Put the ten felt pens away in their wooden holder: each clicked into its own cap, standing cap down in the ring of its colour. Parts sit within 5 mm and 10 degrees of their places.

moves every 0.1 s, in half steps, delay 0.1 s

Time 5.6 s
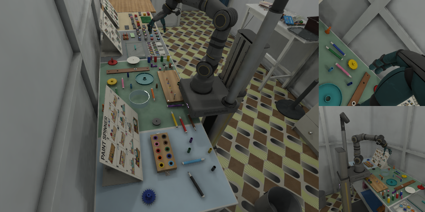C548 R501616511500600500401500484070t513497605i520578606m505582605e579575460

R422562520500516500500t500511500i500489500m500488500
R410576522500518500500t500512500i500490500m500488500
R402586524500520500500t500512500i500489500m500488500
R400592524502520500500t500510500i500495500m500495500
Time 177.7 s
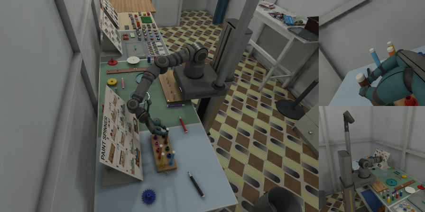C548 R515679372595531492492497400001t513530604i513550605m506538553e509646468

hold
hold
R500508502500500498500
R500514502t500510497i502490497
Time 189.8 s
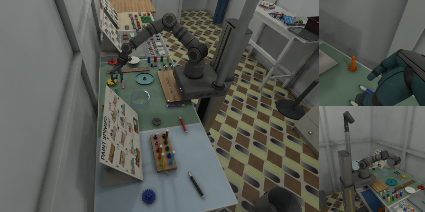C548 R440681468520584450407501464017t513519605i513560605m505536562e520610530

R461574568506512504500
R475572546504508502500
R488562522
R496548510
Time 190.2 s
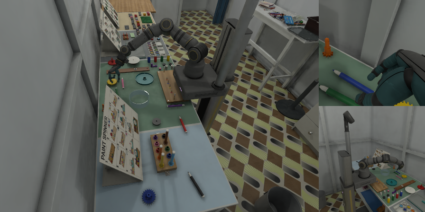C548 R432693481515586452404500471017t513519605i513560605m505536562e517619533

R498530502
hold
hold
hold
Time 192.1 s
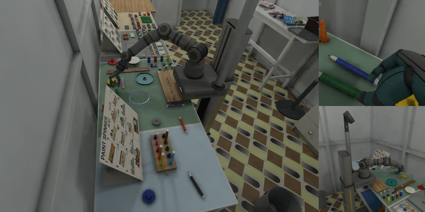C548 R432705482514586452404500472011t513523604i513557605m505536562e515627534

R502532500t500504500i500497500m500501500
R500518500
Ri500498501m500500501
Rt499503500i500497500
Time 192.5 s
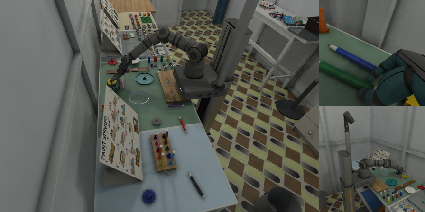C548 R432711482514586452404500472006t513527604i513555605m505537562e514632534

Rt499504500i500496500
Ri500495500
Rt499505500
Rt499504499i500497499
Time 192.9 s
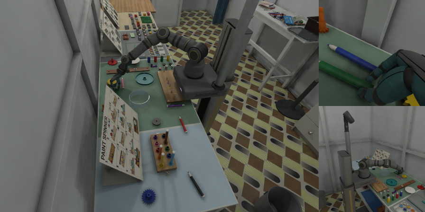C548 R432711482514586452404500472004t514528605i513552606m505536562e514632534

Rt499508497i501493497m500500498
R500494498t500512495i502489495m500500497
R500478498i502490496
R500452498t500513496i502490497m500500497
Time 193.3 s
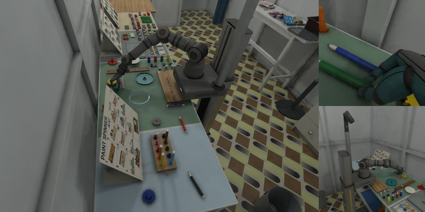C548 R432711482514586452404500472002t514529604i513550605m505537561e514632534

R504424498502498502500t500508498i501493498m500500497e514448504
R508400490504498504500t500505499i500496499e522428502
R514380480506496506500t500504499i500495499m500500497
R524370466508494508500t501506498i501494498
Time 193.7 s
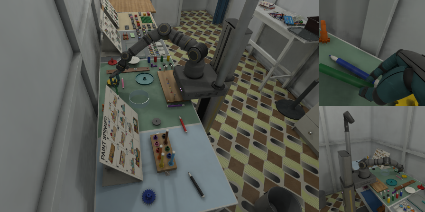C548 R432701482514587453404499472002t513530604i513551605m505537557e516624534

R535368454512492510500t501507498i501492498m500500498
R545376437516490514500t501509497i501491497m500500498
R555384425520488518500t501510497i502490497
R561394415524486520500t501511496i502489496m500501498
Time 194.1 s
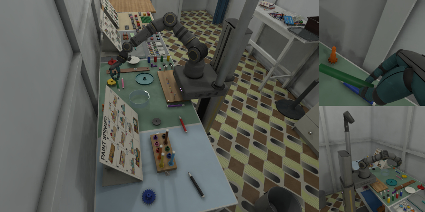C548 R437680475510591459405496468002t513529604i513551605m505537555e522606530

R567404409526484522500t501512496
R571412401526484522500
R575420399528484524500
R577426395528484526500
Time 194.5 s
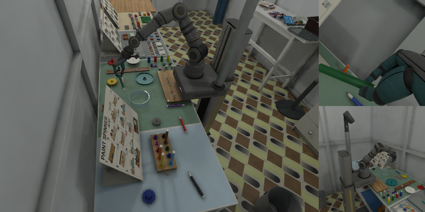C548 R447663461501596473409489459002t513530604i513551605m505538553e533589518

R579432393530482526500
R579440393528482526500
R575446399528482524500
R569454407526484522500
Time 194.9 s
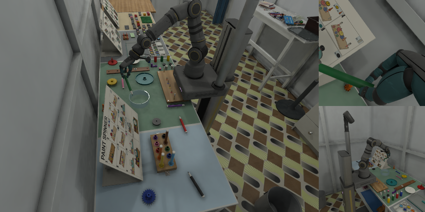C548 R460651443488599489416484448002t513530604i513551605m505538553e548578501

R561460417522486520500t501510497i501490497
R557468423520488520500t501509497i501491497
R555472423520488518500t501505499i501495499
R561474415524486520500m500500501
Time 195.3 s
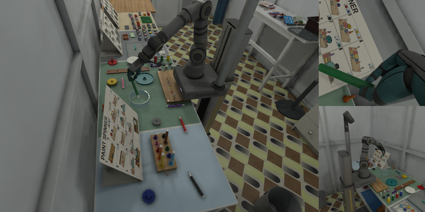C548 R471644429476597502423482439002t513530604i513551605m505538553e558576492

R567472407526486524500i501495499
R575474397528484528500m500500502
R581474389530482530500
R585480385532480530500
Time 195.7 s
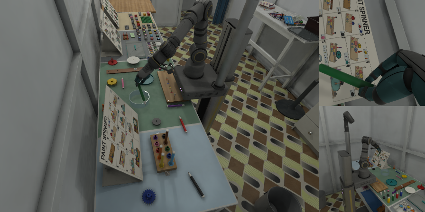C548 R482640414463592514431482430002t514529605i513552606m505538554e557576490

R587486383532480530500
R589492383532480530500e433544417
R589502383532482530500
R589514385532482530500
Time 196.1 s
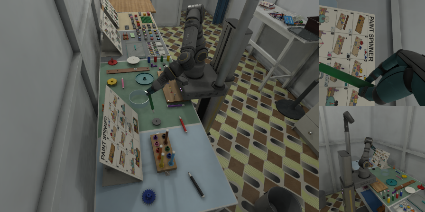C548 R496637395446580525442486420002t514529605i513552606m505538555e547581480

R587526387532482530500t501506498i501493498
R585544393532480530500t501507497i501492497m500500499
R579564399530482528500t501509497i501491497
R567588415524484524500t500510497i501490497m500500498
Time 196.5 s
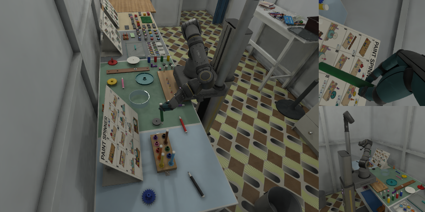C548 R510640375431565533452493412002t514530604i513551605m505538555e543592460

R551608433518488520500t501511496i502490496
R533614458512490514500i502489496e519578436
R518608478t501511496e507564456
R508588492
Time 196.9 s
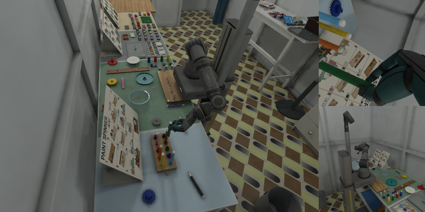C548 R519655362421551535459500409002t514530604i514551605m506538553e548607444

R502568498500498500500t500507498i501492498
R500544500t500504499i500496499
Ri500495499m500500501
R498506502m500500502
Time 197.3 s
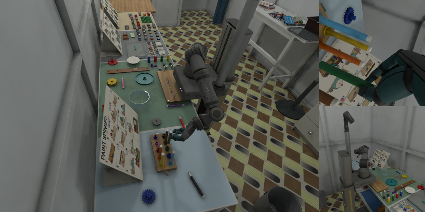C548 R520669361420549534461500408002t514530604i513551605m506538553e548613440

hold
hold
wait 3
R498498504
hold
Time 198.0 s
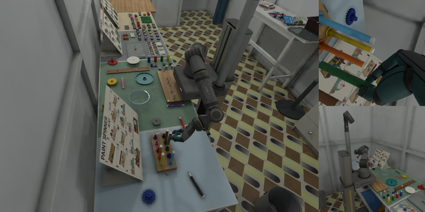C548 R520670361420550534461500408003t514529604i513551605m506538555e548614440

hold
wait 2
R496508502500500496500
R494516504500500492500
R492526504
